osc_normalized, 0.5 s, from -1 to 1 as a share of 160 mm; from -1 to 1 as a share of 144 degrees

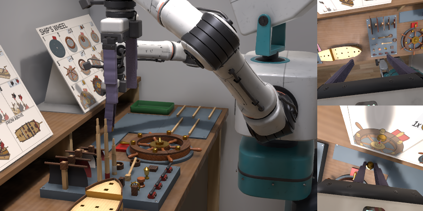R 577 -142 50, 11 2 -99, 14 -99 0, 28. L 380 290 289, 0 0 -100, 0 -100 0, 128. Base. Camera 1 1392 584, 25 -93 -27, -97 -26 -1

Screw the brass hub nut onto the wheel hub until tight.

[-0.622, 0.174, 0.152, -0.001, 0.000, -0.030, 0.99, 0.000, 0.000, 0.000, 0.000, 0.000, 0.000, -1.00, 0.000, 0.000, 0.000]
